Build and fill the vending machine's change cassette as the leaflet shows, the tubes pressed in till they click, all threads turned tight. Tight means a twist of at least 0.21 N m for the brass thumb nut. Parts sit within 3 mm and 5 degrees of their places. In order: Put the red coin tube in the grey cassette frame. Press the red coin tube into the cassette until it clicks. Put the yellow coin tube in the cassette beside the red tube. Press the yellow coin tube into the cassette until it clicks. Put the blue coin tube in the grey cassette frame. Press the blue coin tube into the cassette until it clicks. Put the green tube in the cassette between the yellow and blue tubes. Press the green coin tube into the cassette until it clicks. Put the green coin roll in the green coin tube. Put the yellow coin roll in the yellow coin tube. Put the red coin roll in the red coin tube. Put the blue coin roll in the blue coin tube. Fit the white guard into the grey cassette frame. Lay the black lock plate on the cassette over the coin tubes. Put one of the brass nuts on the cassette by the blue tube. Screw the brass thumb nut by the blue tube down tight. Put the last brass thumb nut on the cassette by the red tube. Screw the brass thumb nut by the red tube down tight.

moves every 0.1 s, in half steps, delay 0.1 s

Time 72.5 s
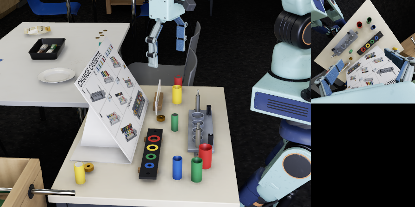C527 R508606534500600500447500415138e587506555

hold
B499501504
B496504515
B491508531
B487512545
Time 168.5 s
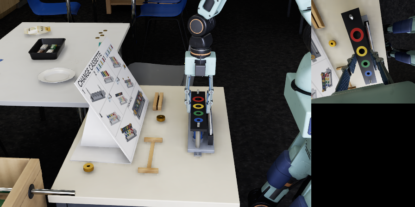C527 R534661565500600500600500492049e573515542

hold
hold
hold
hold
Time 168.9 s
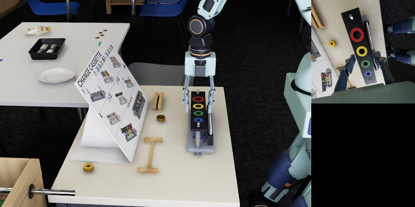C527 R534661565500600500600500492061e573515542

hold
R497476497
R492456490502500501493
R469462462506498501500
R446484434509494500500
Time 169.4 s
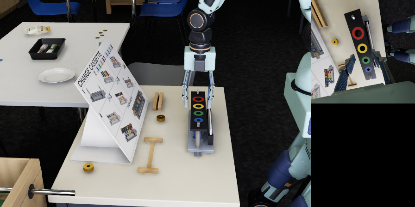C527 R532655563499600501600501492059e577513541

R432498418512492499500
R431500414512494499500
R431500414511494500500e471522432
R432500417511492500500
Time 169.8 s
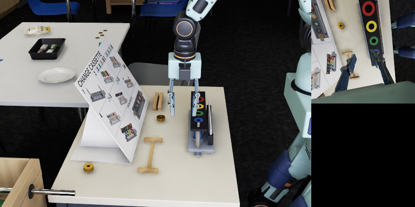C527 R518654545500600510600500497054e573515529

R433500415511492500500
R433500415511494500500
R432500417510494502500
R431500416510492502500
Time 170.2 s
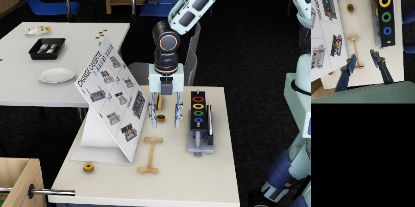C527 R504654526500598518600500503054e567522514

R428500421511492500500
R424500426513492501500e467556441
R415500440513492501500e463564446
R406500451513492501500
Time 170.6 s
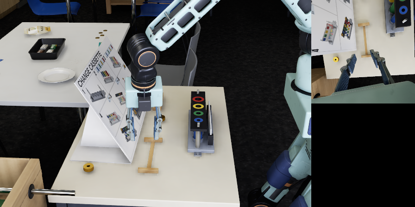C527 R488654509498596527600500508054e561532502

R398500473512492503500
R394502491512490503500
R394508507512490503500
R397520515511492505500
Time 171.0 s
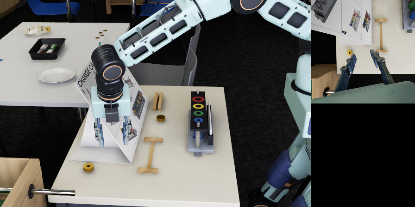C527 R466654504496593537599499514054e549550496

R413544518509494504500
R433566516505496502500
R461568509
R483554503
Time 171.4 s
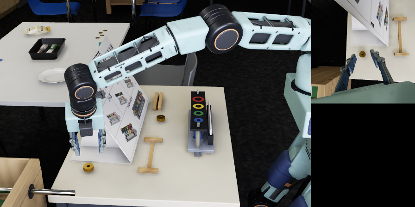C527 R450665507494591542598499517054e537574499

R494528499
hold
R497500501
hold
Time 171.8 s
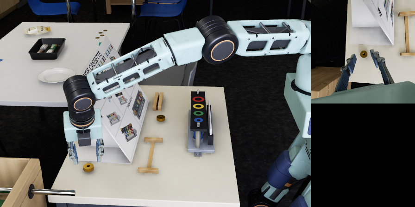C527 R449670507493591541598500518054e535581500

hold
hold
R500514504
R501530507500500500487
R501538507
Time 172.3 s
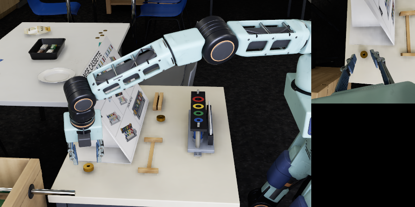C527 R449672508493591541598500518054e535582500

R501534503
R500522500
hold
hold
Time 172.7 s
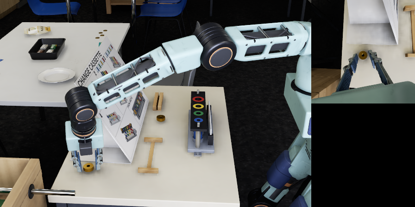C527 R449678508493591541598500518041e534586500

R500500500500498500479
R500500500
hold
hold
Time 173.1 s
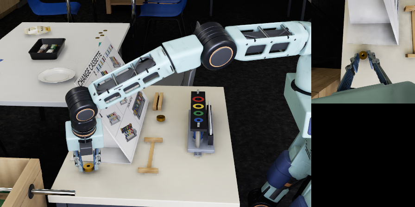C527 R449678508492591541598500519029e534586500

hold
hold
hold
hold
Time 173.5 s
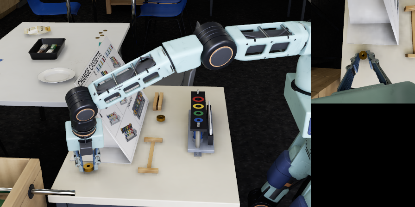C527 R449678508492591541598500519028e534585500

R500476500
R500450500
R503422499
R506410501
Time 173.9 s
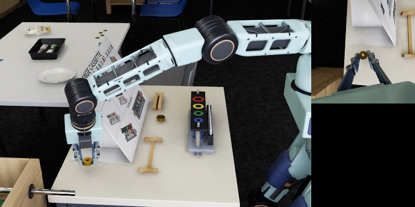C527 R449671508492591541598500519028e535581500

R520402500500502500500
R540412498e538410480
R565432497502506501500e552402473
R587456498503510499500e559406476
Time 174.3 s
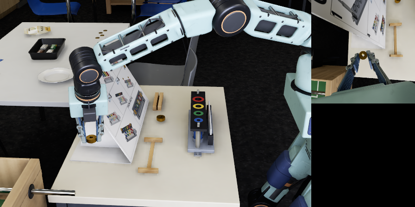C527 R455651508492591541598501518028e541564498

R599478499501510498500e560416479
R604494499499510497500
R604500503501510498500
R603500510501510498500
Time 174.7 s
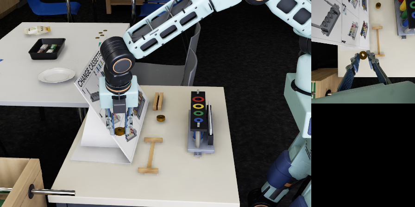C527 R476647508494591541599501511028e555544494

R602500518501510498500
R601500524501510498500
R600502530502510496500e550456505
R597500537500510496500e549460509
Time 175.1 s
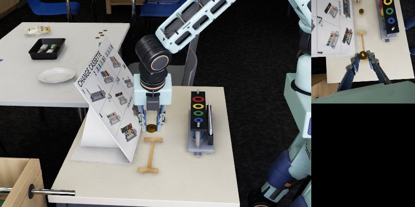C527 R496647512497591542600501505028e567531494

R592500544499510497500e545460516
R589500547500510500500e542462523
R588500549501510498500e541464525
R582500546501510498500
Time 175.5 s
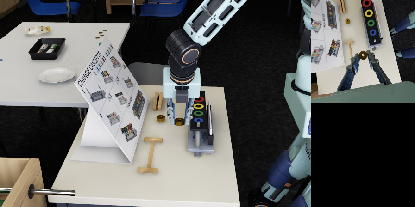C527 R516647521500591542600501498028e578522498

R563500535
R546500525501504498500
R523500513
hold
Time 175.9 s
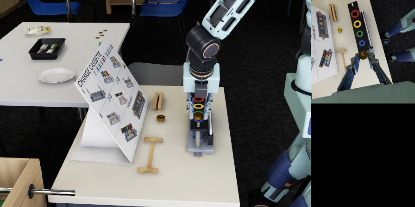C527 R531647530503591542600500493028e585516503

R500500500
hold
hold
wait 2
R500506515
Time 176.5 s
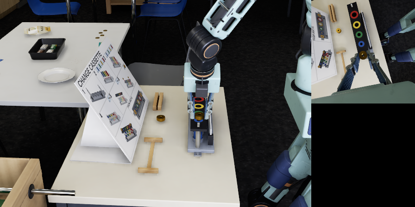C527 R531648530503591542600500493028e585516503

R501514527
R500522520
R499526506
R500528500
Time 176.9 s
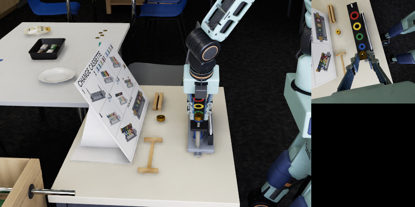C527 R531651534503591542600500493028e582517503

R500528500
R500516500
R500506500
R500504500499500502500
